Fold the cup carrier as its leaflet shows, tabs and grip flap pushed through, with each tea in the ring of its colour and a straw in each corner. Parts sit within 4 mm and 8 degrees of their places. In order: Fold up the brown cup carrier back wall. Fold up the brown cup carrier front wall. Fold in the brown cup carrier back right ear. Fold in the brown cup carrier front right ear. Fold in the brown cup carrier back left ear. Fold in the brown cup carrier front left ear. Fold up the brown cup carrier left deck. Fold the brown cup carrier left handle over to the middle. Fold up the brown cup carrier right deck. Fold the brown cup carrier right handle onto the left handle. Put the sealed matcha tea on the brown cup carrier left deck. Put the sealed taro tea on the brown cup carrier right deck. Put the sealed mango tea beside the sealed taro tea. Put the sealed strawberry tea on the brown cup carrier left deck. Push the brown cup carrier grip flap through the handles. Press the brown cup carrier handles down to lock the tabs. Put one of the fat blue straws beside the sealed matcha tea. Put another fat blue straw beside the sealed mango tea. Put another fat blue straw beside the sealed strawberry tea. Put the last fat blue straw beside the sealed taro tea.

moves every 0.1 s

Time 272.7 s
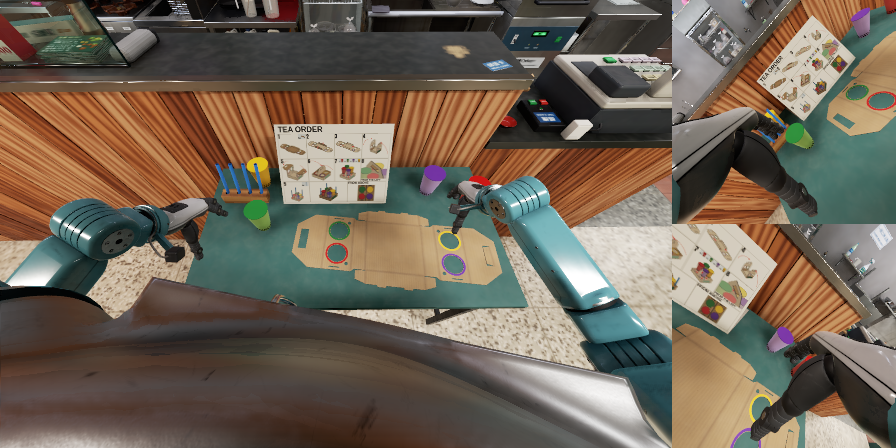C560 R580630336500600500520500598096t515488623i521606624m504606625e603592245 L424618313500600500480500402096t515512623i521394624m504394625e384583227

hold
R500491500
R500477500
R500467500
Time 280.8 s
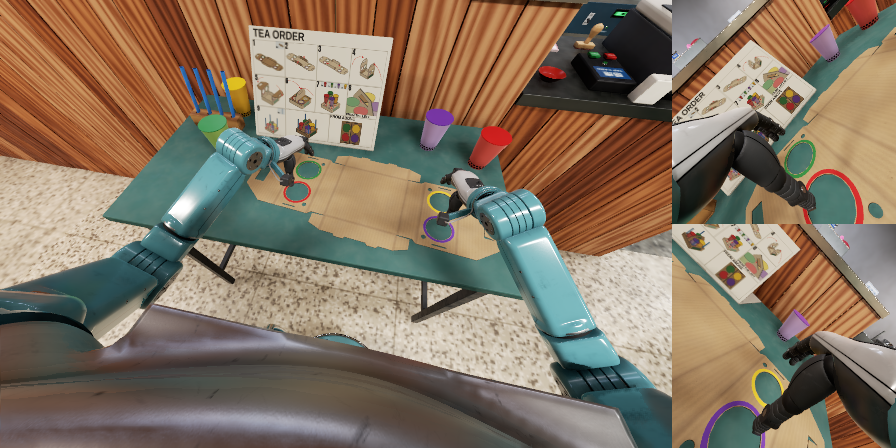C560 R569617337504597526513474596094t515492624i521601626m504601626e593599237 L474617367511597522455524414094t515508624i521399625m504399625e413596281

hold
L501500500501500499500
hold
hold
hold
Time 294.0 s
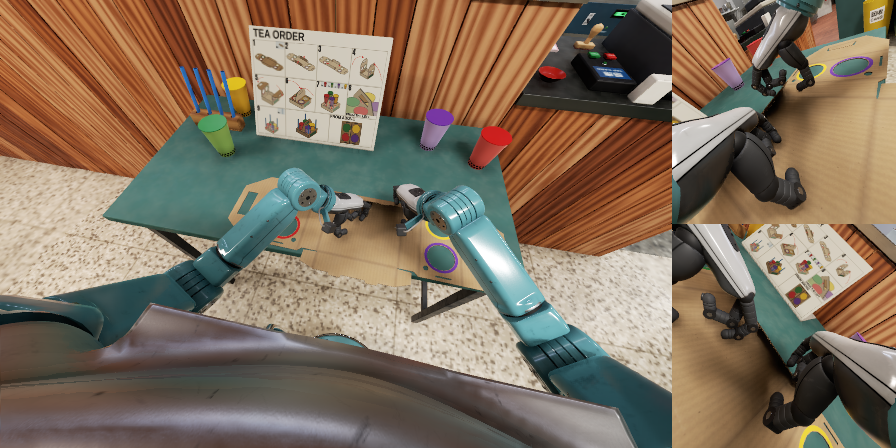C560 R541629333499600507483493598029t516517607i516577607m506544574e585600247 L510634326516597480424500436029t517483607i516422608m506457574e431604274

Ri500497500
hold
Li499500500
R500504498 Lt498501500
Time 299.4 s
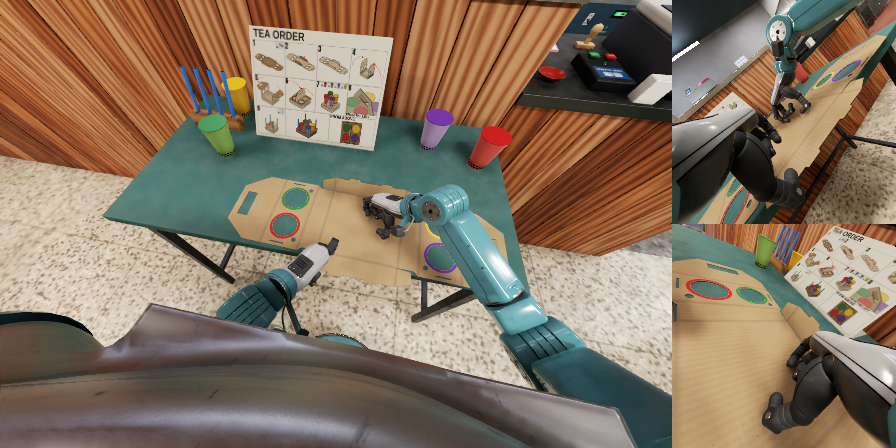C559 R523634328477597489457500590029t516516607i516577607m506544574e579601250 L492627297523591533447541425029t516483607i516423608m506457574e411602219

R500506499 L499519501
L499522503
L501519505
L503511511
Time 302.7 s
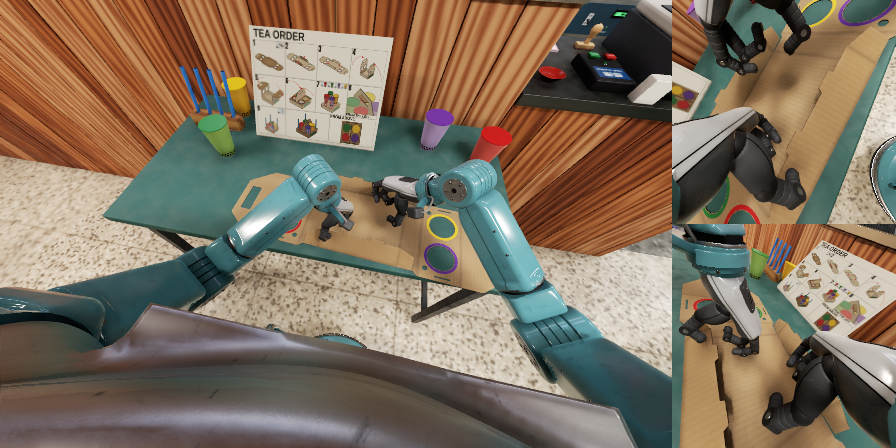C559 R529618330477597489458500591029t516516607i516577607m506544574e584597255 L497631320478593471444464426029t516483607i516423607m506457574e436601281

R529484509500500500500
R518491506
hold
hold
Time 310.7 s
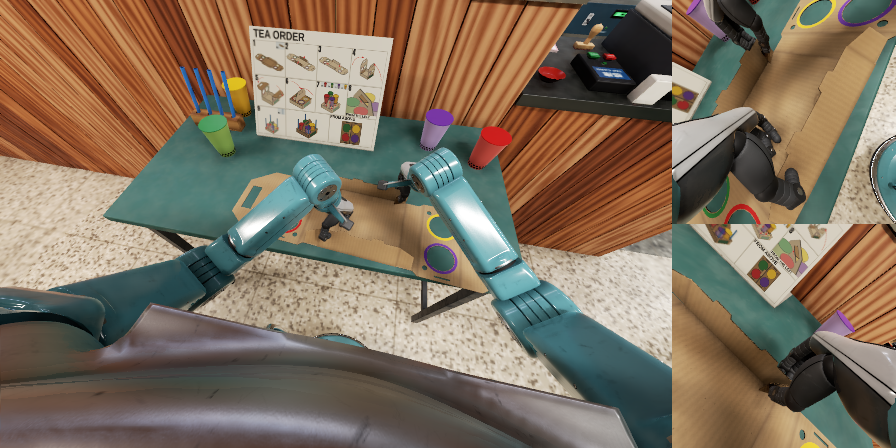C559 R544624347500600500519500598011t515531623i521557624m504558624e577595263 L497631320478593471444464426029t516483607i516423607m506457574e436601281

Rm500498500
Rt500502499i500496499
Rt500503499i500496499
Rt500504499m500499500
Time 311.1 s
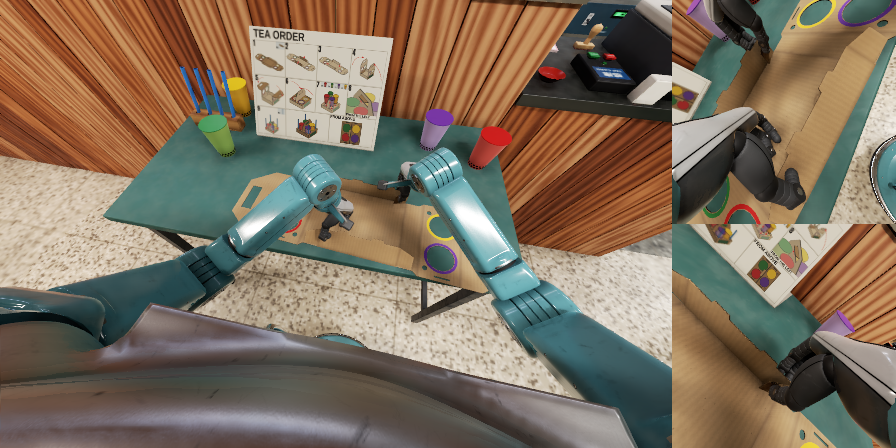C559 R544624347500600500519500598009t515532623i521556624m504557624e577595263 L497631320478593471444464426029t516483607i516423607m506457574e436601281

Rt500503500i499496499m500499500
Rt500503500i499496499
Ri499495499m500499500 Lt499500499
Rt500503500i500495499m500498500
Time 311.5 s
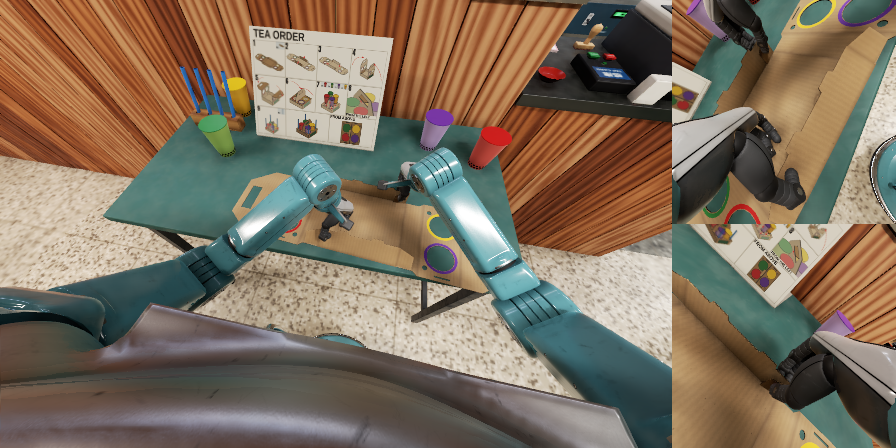C559 R544624347500600500519500598005t516535623i521554624m504555624e577595263 L497631320478593471444464426029t516483607i516423607m506457574e436601281

Ri500495499 Li499495503
Rt499504499i500495499m500498500
R500501500t499503499i500496499
R499501498t500501500i500499499 Li499495502
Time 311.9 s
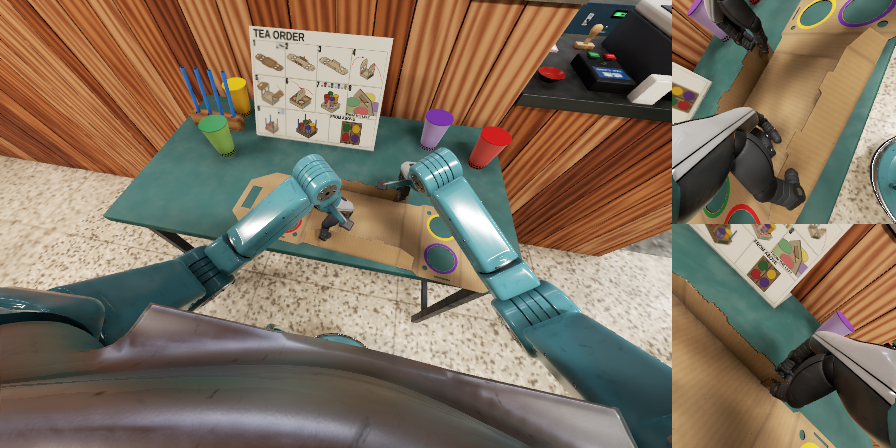C559 R544624347500600500519500598002t515536623i521553625m504553624e577595263 L497631321479593471444464426029t516484607i516423608m506457574e436601281

R499501497t500499500i500501500m500502500
R499501496t500498500i500502500m500503500 Lt500499499
R499499496t500497500i500502500m500503500
R499489496t500497500i500502499m500503500
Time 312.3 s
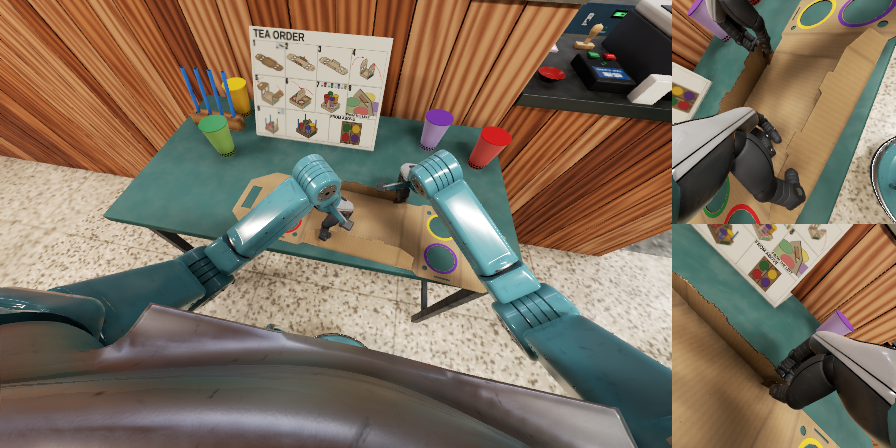C559 R543624345500600500519500598008t515533623i521557625m504556624e577595262 L497631321479593471444464426029t516484607i516423608m506457574e436601281

R498478496t501495500i500505499m500506500
R496477494500495500500t500490501i500513500m500512501
R494483492500490500500t500492501i500514500m500511501
R493492489500486500500t500496501i500508501
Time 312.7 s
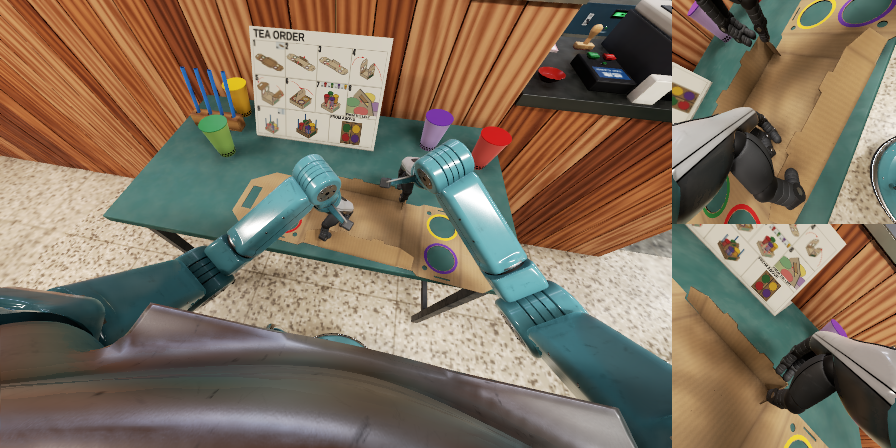C559 R542616343500600500514500599024t515526624i521566625m504565625e579594263 L497631321479593471443464426029t516483607i516423608m506457574e436601281

R492499488499483500500t500499500
R491503487499481500500i500499500m500501500
R491503487500481500500i500499500
R491504487500482500500
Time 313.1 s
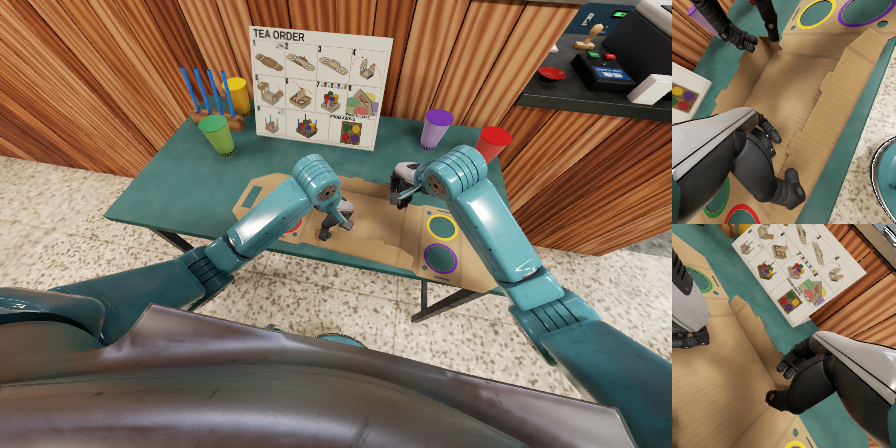C559 R538615337500600500485500599031t515524624i521570625m504570625e583594260 L497631321479593471443464426029t516483607i516423608m506457574e436601281

R491504487499482500500
R490504487499482500500
R490503487500482501500 Li499496501
R491503487500481501500
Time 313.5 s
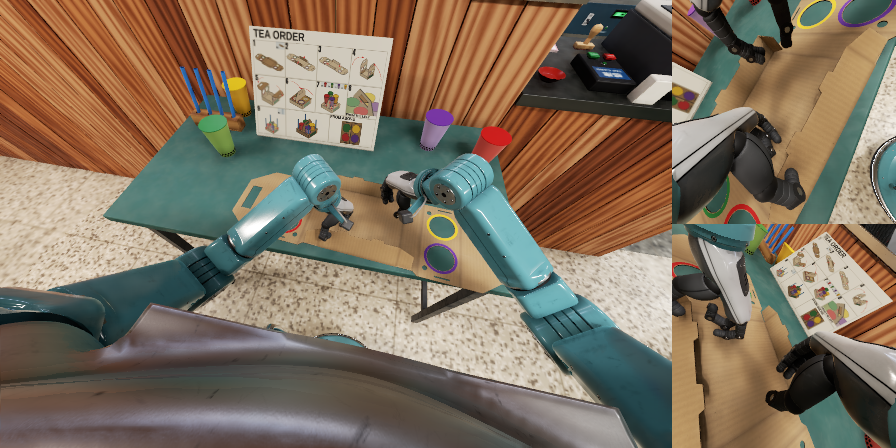C559 R533617331500600500459500591031t515524624i521570625m504570625e587594257 L497631321479593471443464426029t516483607i516423608m506457574e436601281

R491504488500482500500
R492511489500484500500
R493519491499487500500 Lt499500500
R496525495499492500500
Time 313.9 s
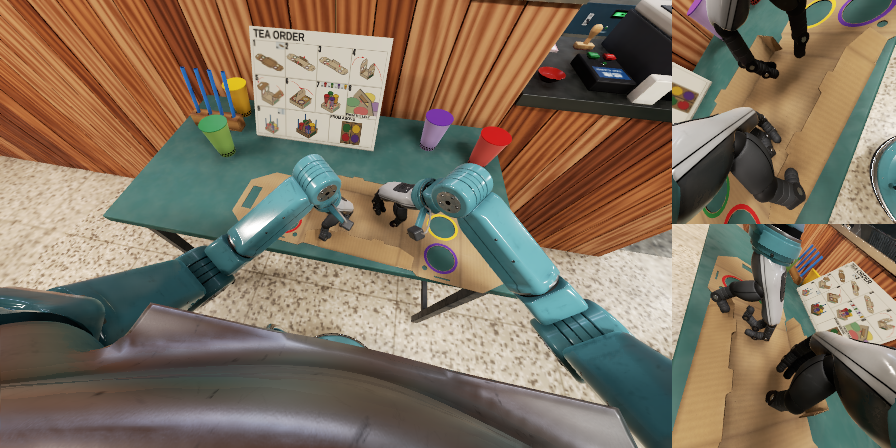C559 R530621326501600500439500579031t515524624i521570625m504570625e590594255 L497631321478593471444464426029t516483607i516423607m506457574e436601281

R499526498
R500523500
R500517501 L499506500500500500500
R500509501 L499503499505501497500
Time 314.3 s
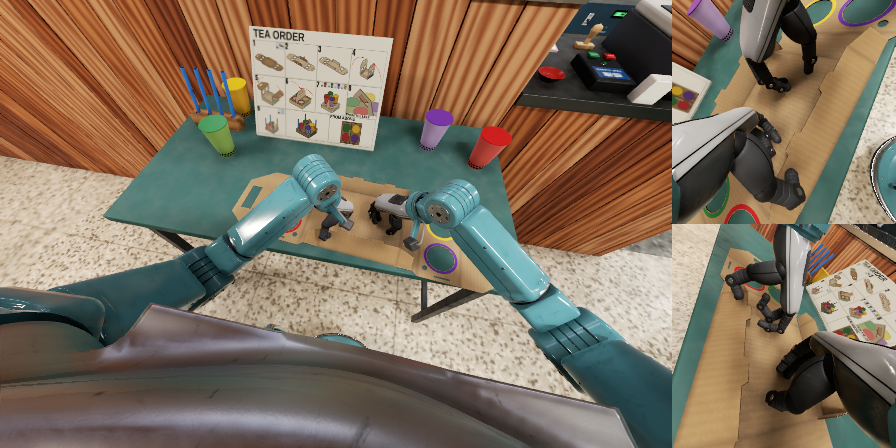C559 R529630325500600500437500577031t515524624i521569625m504570625e589596252 L497631321478593471444464426029t516484607i516423607m506457574e435601281

L498500497511501492500
L497496493514501489500i500498501
L496493489514500489500i501503499
L496494485514500489500
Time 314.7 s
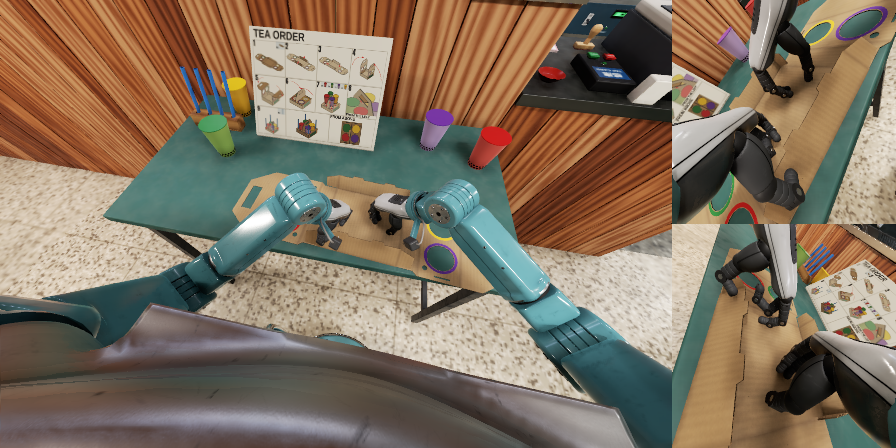C559 R529630325500600500437500577031t515523624i521569625m504570625e589596253 L496629318491599489439486422031t515483607i516419609m506457574e427604273

R501505499i500502500 L496496484514500489500i500503499
R501493499 L496489487510500492500t501500500
R501477499500501500500i500503500 L498480492505500496500
R502465499501505501500i500501500 L501474501502502499500
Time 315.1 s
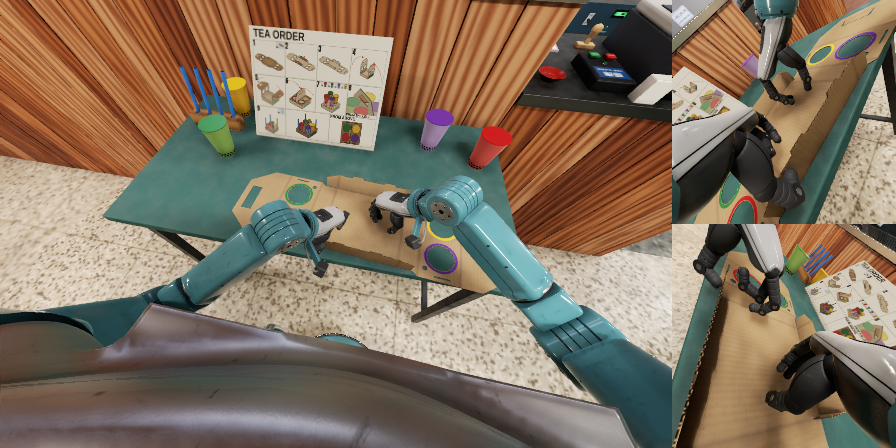C560 R530625325500600500437500578031t515524624i521571625m504570625e590595253 L495624313503600504439505421029t516483607i516422608m506457574e419606263

R503467496502509501500i500499500 L503473511500505500500
R504478494502514502500 L506480526499511501500
R504491493503517502500 L510489538499516501500
R504498492503519502500 L511493545499518501500
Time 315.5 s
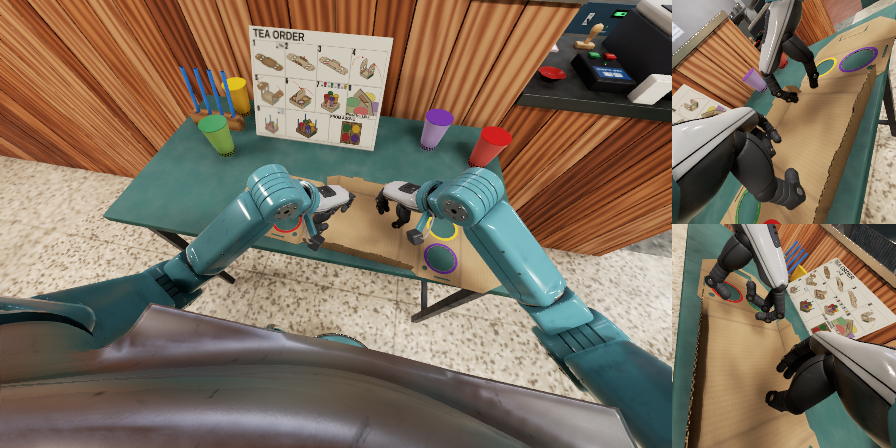C560 R531616323498600503453496588031t515524624i521570625m504570625e590596251 L498616323502600503428504431029t516484607i516422608m506457574e422601276

R504498492503519502500e497509487 L512494546499518501500
R505498492503519502500 L512494545499519501500
R505499492503519502500 L512495545499519501500
R504499492503518502500 L511494542499517501500
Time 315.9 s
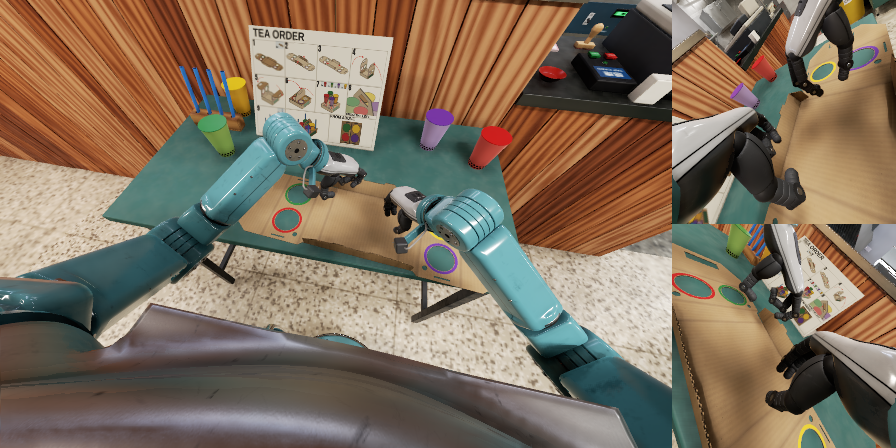C560 R533615319496600509480491597031t515524624i521570625m504570625e588600245 L503613342500600501411501454029t516484607i516422608m506457574e428592293

R503499492503518502500 L509495537499515501500
R504499492503519502500 L506497524500510500500
R503499492503519502500
R503499492503518501500
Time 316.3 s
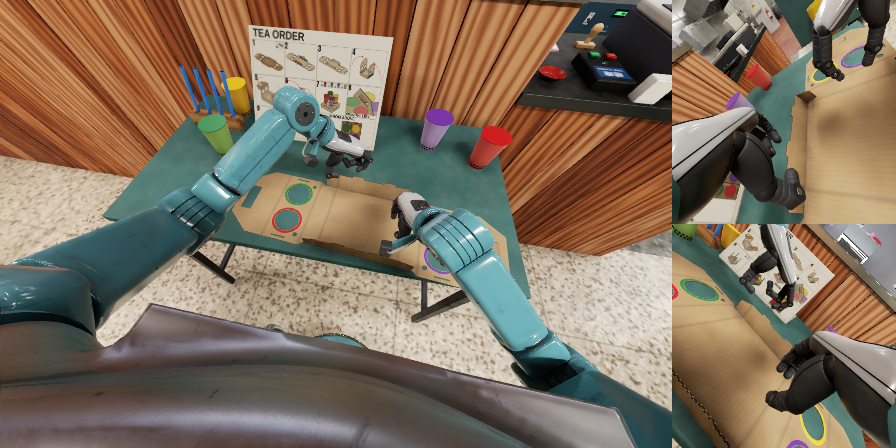C560 R534614316496599514504486599031t515524624i521570625m504570625e582604240 L506611353500600500405500468029t516484607i516422608m506457574e433585300

R503499492503518502500
R504499492503519502500
R504499492503519502500
R503498492503519502500
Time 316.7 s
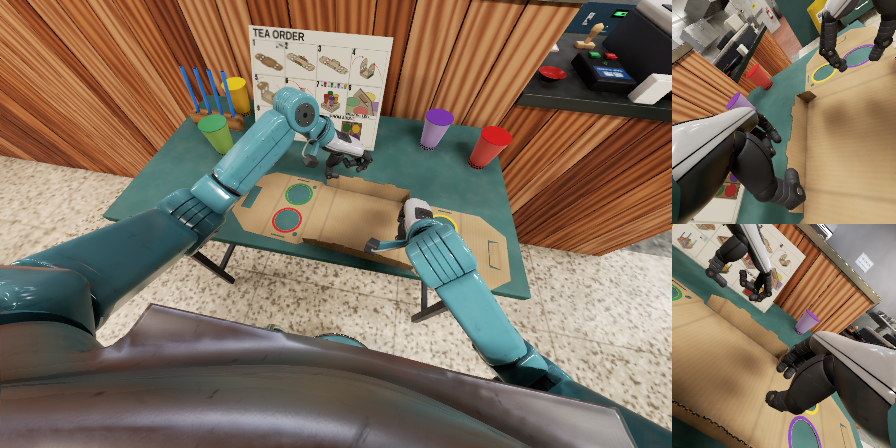C560 R536613313497598519532483593031t515524624i521570625m504570625e575607236 L506611353500600500405500467029t516484607i516422608m506457574e433585300

R504498493503519502500e484504497
R503499493503518501500
R503499493503518501500
R504499492503519502500
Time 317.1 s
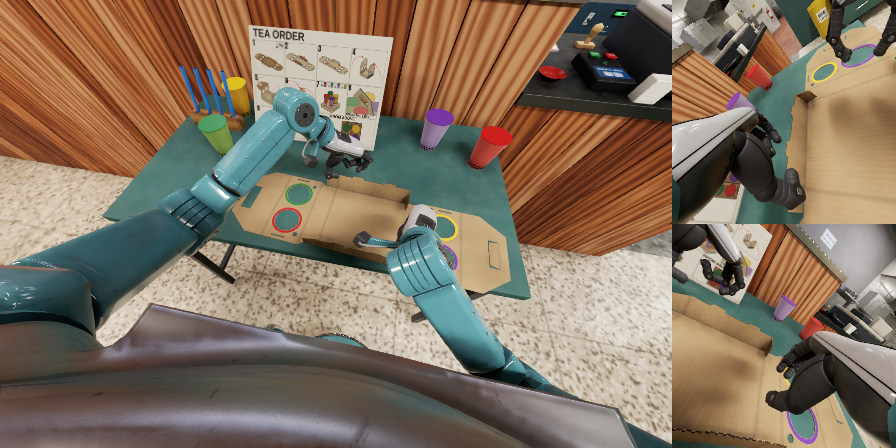C560 R538612310501597525559479578031t515524624i521570625m504570625e568609235 L506612353500600500405500467029t516484607i516422608m506457574e433585300

R504499492502519502500
R504499492502518502500
R503498492503518502500
R503498492503519502500e472502489
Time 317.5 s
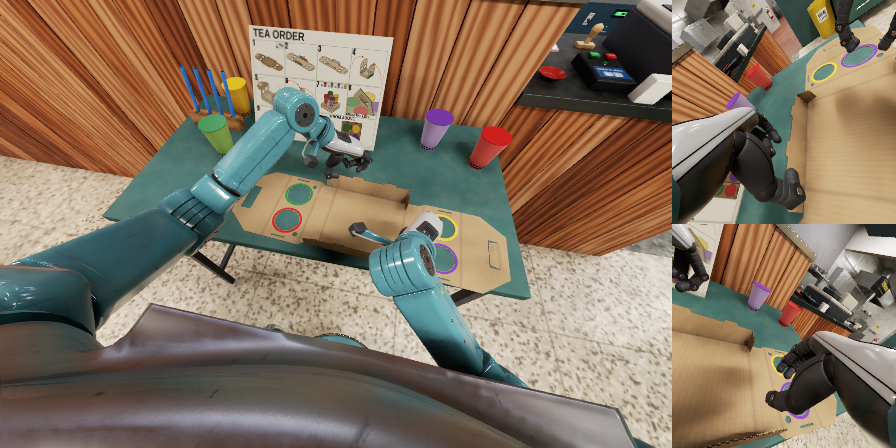C560 R540612307504596528577479561031t515524624i521570625m504570625e560610233 L506612353500600500405500467029t516484607i516422608m506457574e433585300

R504499492503518502500e469502487
R503500494502512501500e481501492
R501500498
hold
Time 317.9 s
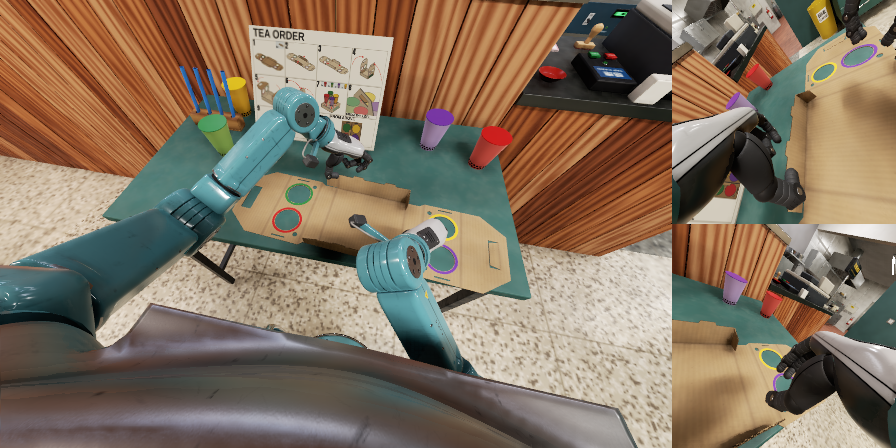C560 R541611304508595530588479542031t515524624i521570625m504570625e551610230 L506611353500600500405500467029t516484607i516422608m506457574e433585300

hold
hold
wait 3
R501499499
hold
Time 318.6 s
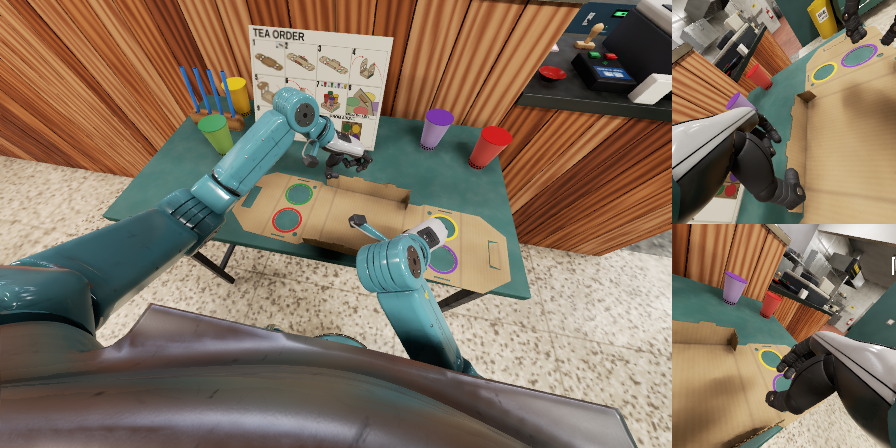C560 R541611304508595530588479543031t515524624i521570625m504570625e551610230 L506611353500600500405500467029t516484607i516422608m506457574e433585300

R500500500
hold
R501498505
R503494515e506497520
R505491526e508494532
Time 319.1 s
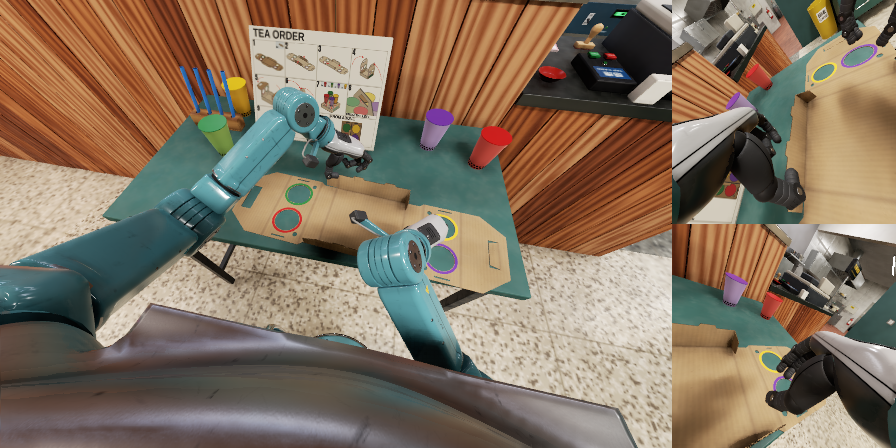C560 R542610307508595530588479542031t515524624i521570625m504570625e552610233 L506611353500600500405500467029t516484607i516422608m506457574e433585300

R507488534e506491536
R507486535e503489535
R506487531e503489531
R504491523e503491522
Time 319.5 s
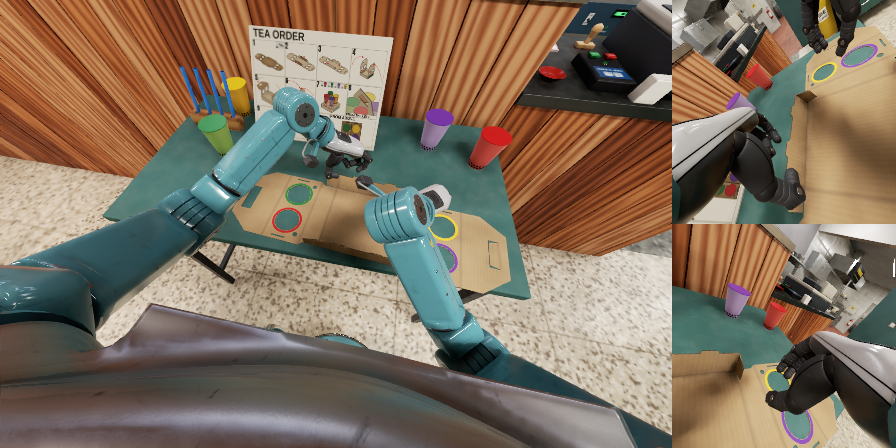C560 R544605320508595529588479542031t515524624i521570625m504570625e554606248 L506611353500600500405500467029t516484607i516422608m506457574e433585300

R502496511
hold
hold
hold
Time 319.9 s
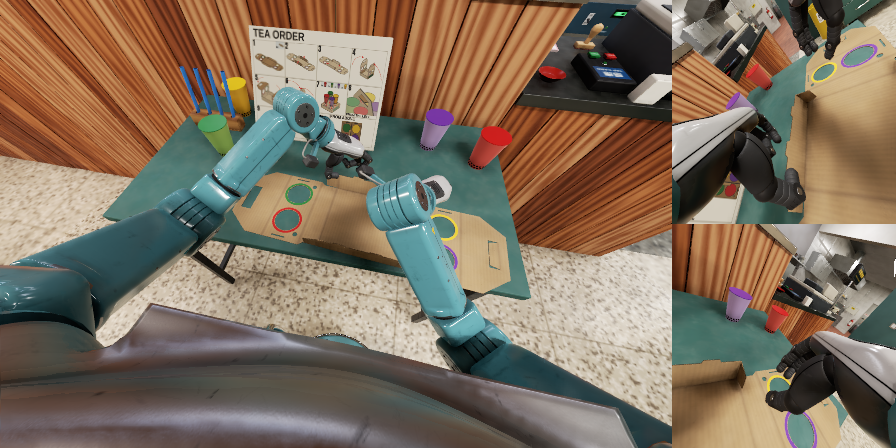C560 R545604324508595530588479543031t515524624i521570625m504570625e555605250 L506612353500600500405500467029t516484607i516422608m506457574e433585300

hold
B492504496
B479510489
R499498498 B465516481
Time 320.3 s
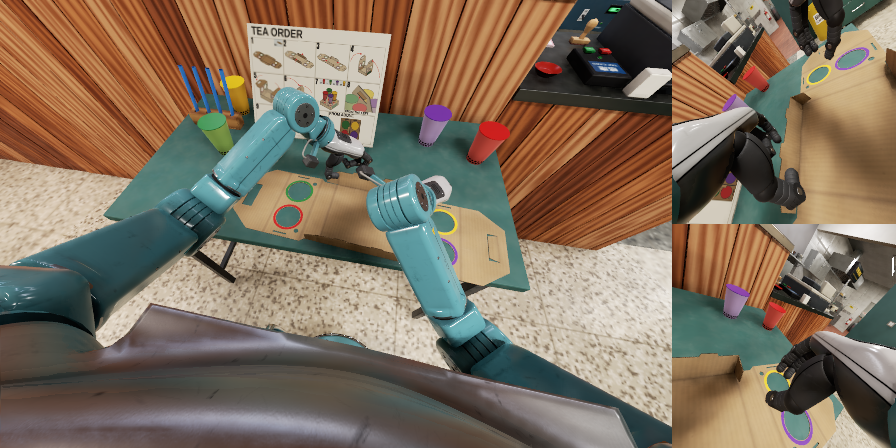C560 R545604324508595529588479543031t515524624i521570625m504570625e555605252 L506612352500600500405500467029t516484607i516422608m506457574e434585301

B458519478
B459518478
B468514483
B483508491
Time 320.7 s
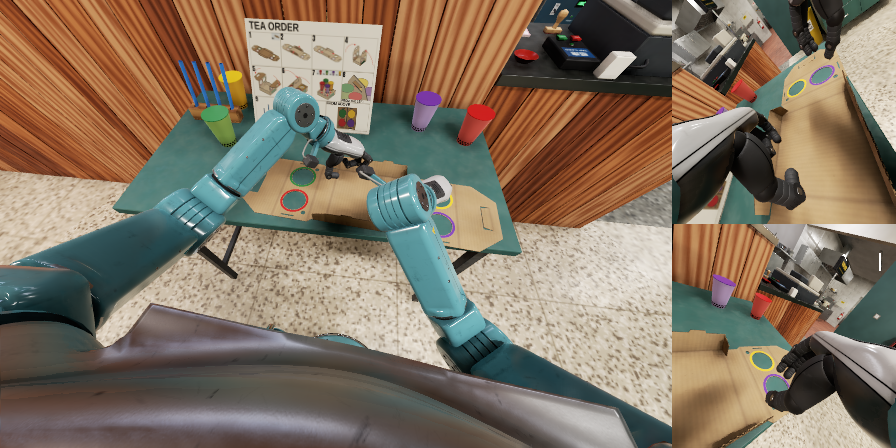C559 R545603324508595530588479543031t515524624i521570625m504570625e555605251 L506611353500600500405500467029t516484607i516422608m506457574e434585301

hold
hold
hold
hold
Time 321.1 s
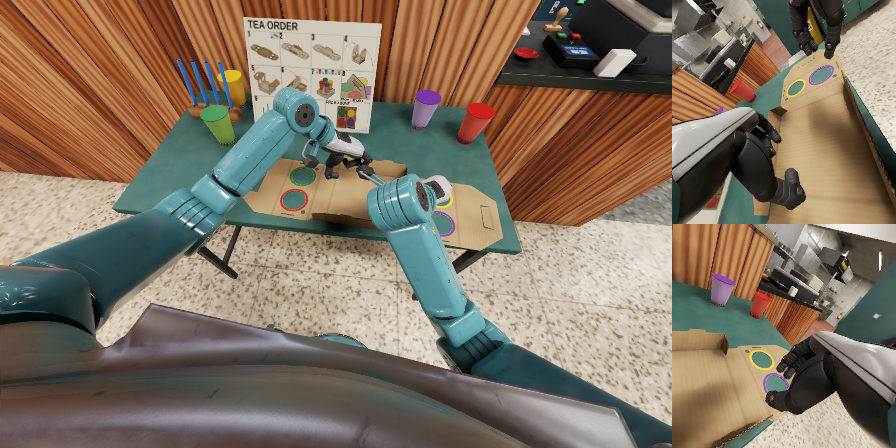C560 R545604324508595530588479543031t515524624i521570625m504570625e555605250 L506612353500600500405500467029t516484607i516422608m506457574e433585300

hold
hold
hold
Lt501502504i500497506m500500505
Lt502509513i501487515m499496523
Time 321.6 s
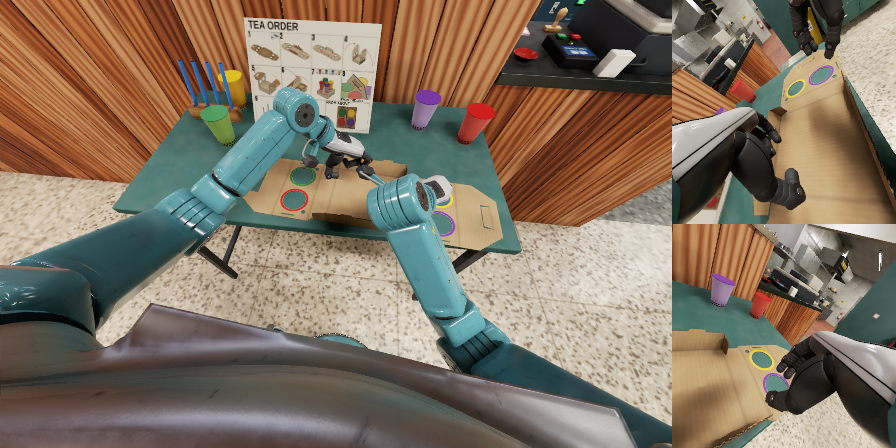C560 R545604324508595530588479543031t515524624i521570625m504570625e555605250 L506612353500600500405500467030t516484608i516421610m506457575e433585300

Lt499519516i502478515m498474543
Lt498523512i504480509m498450543
Lt500519504i505490503m499443526
Lt500509500i504495500m500466509
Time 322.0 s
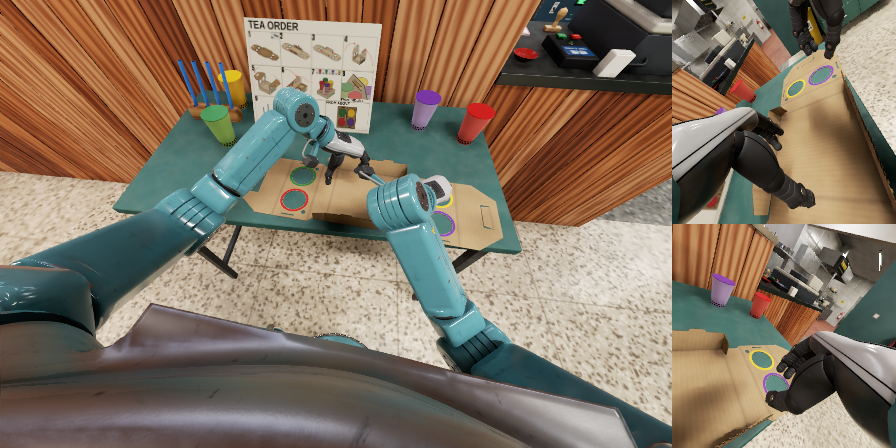C560 R545604324508595530588479543031t515524624i521570625m504570625e555605250 L506612353500600500405500467089t516508624i519397625m504412625e433585300

Lt499504499m500482500
Li500498499
hold
R500501498 L499503500500499500500t500497501i500503501m500503500
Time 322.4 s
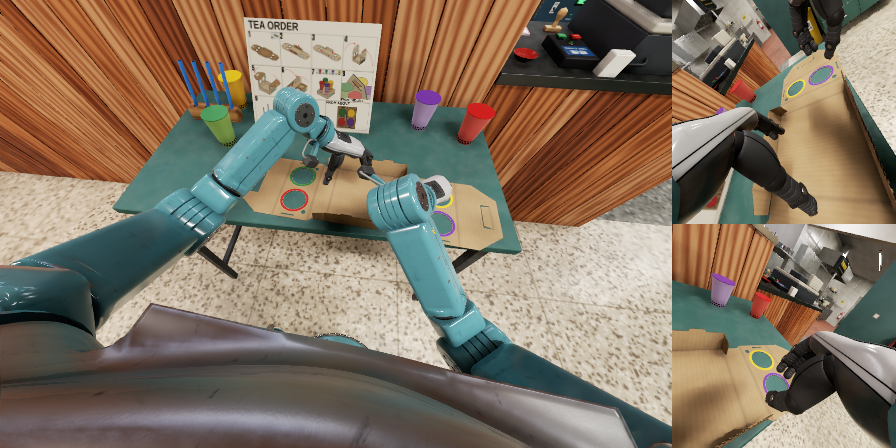C560 R545604324508595530588479543031t515524624i521570625m504570625e555605250 L506612353500600500405500467096t515512623i521397625m504395626e433585300

R499507490500499500500 L495513502500495500500t500491501i500503500m500509500
R497513482500497500500 L493524503500493500500t500493501i500502500m500504500
R496518475500496500500 L495529502500495500500t500495500m500504499
R495521472500496500500 L498529501t500498500m500503500
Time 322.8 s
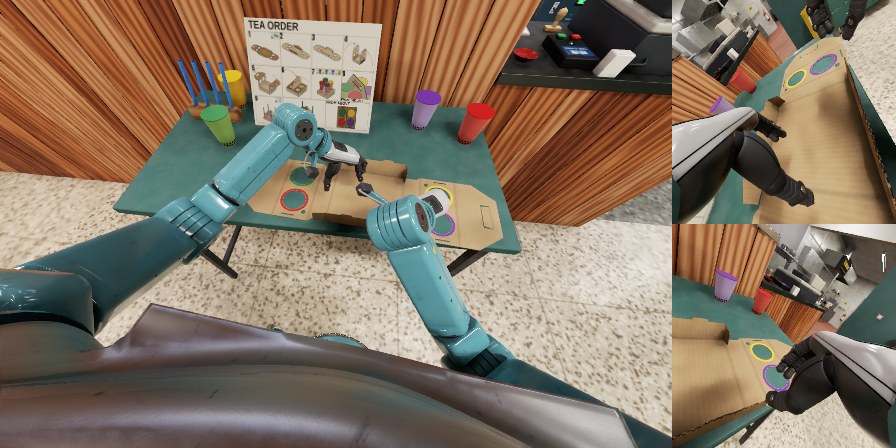C560 R544608317507595530586479546031t515524624i521570625m504570625e557608243 L504620354500600500408500461087t516504624i521404627m504401625e432588297

R496520474500497500500 L500526500500499500500
R497518479500497500500 L500523500t500496500i500494498
R498522488e510503482 L500518500t500487501i501500500m500503500
R499527496 L500513500t499500500i500496498m500501500
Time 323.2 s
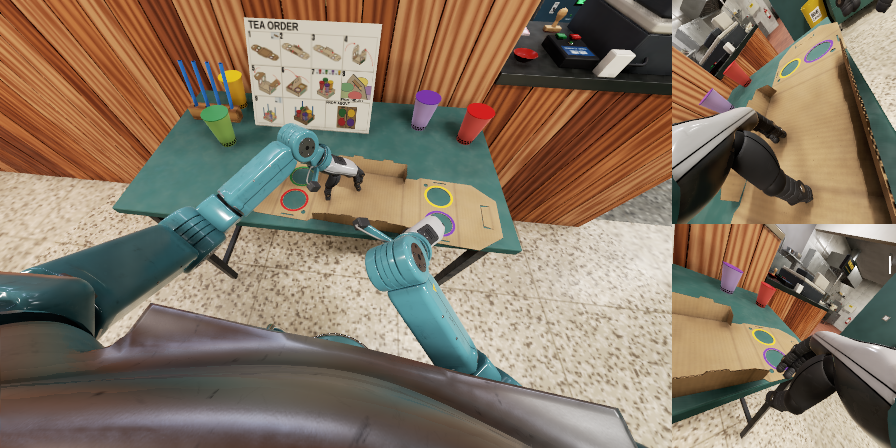C560 R542616309506595531584479549031t515524624i521570625m504570625e561610231 L504629354500600500408500460082t516501625i521404627m504404625e433591295

R500530502 Li500496498
R501528506 Lm500499500
R503517512
R505506517499498499500
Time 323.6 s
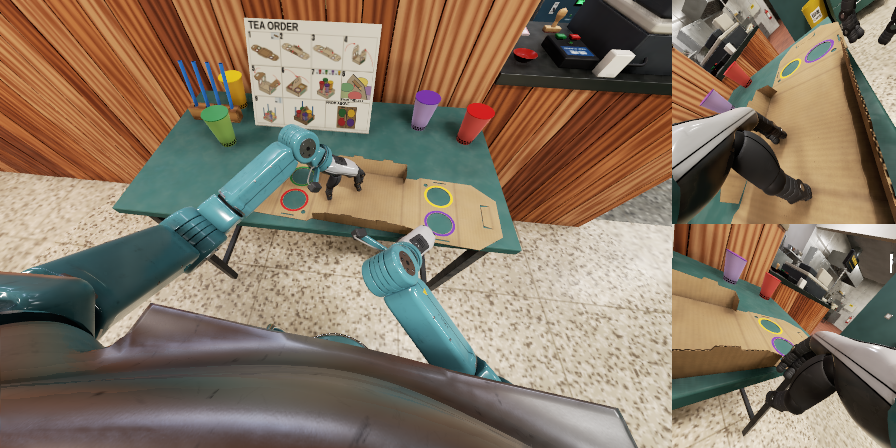C559 R543628311506595530584479549031t515524624i521570625m504570625e562611229 L504630354500600500408501460078t515499625i521405627m504406625e433591295

R505499519496493498500 Li501494498
R504497517493487498500e513496516 Lt500504499i501495497
R502497514493484498500e516495515 Lt500505499i501495496m500497500
R500497511493484498500 Lt499506499i501496495
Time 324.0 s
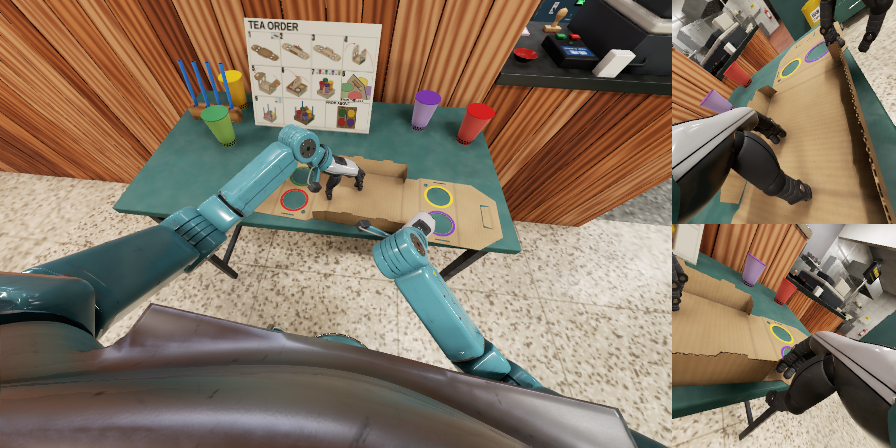C559 R544627317505597524575481564031t515524624i521569625m504570625e566609235 L504630354500600500408501460080t516499625i521403625m504406625e433591295

R498497509493484498500i500501501 L497508499i500500498m500496501
R497496509493484499500 Lt499506499i500502501
R497497508492484499500 Lm500496501
R497497506492484499500 Lt500504500i500502502
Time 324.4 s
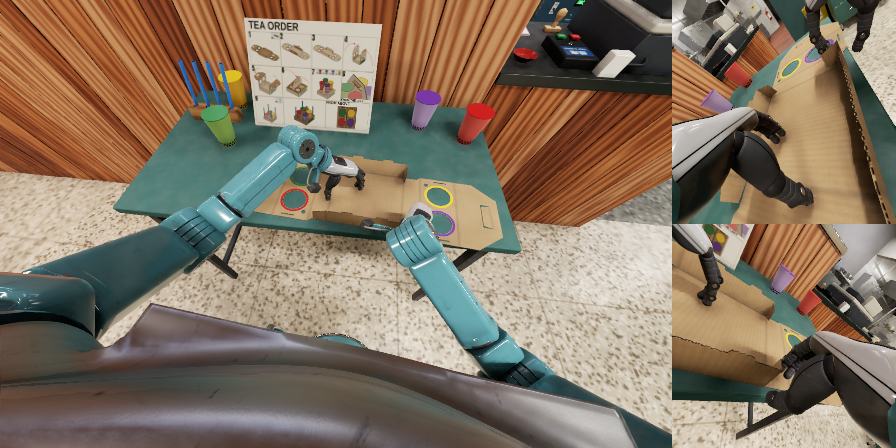C559 R543626320503599514557487581031t515524624i521570626m504570625e571607240 L504630354501600501408501460084t515503624i522403624m504405625e433591295

R496497505493484500500 Lt500503500m500495501
R494497505493483500500 Lt500502500
R490497503493483501500
R489497502494485501500i500500499 Lt500501500m500495502
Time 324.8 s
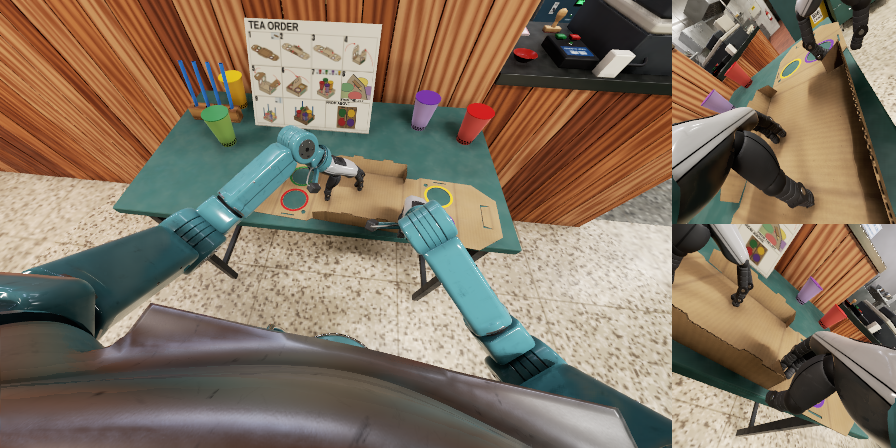C559 R541625322501600503535497593031t515524624i521570626m504570625e574605244 L504630354501600501408502460085t515505624i521404625m504405625e432591295

R493498501496491501500 Lt500499500
R497500501 Lm499494502
Lm499494501
Lt500498500
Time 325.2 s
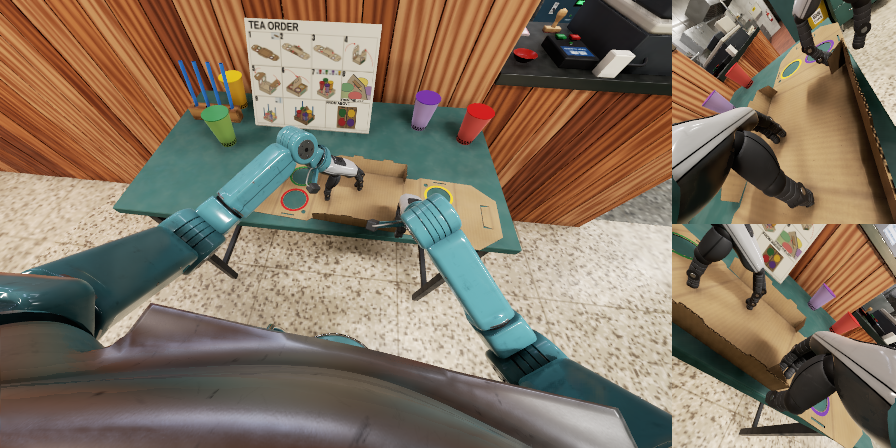C559 R539624322500600500528500596031t515524624i521570625m504570625e574605246 L504630354502600501408502460085t515504624i521404626m504405626e432591294

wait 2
Lt500498500m499494500
Lt500497501
R501501501
Ri501500501 Lt500497501
hold
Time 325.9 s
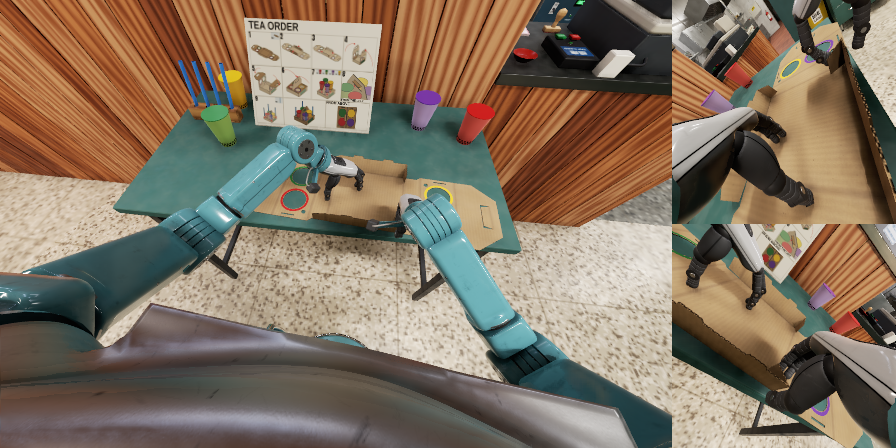C559 R539624322500600500528500596031t515524624i521570625m504570625e574605245 L504630354501600501408502460085t515504624i521404626m504404625e432591295

Lt500496500m499494500
Ri500499500
Ri499497500 Lm498494501
R499501502t500505500i499498499m500495500
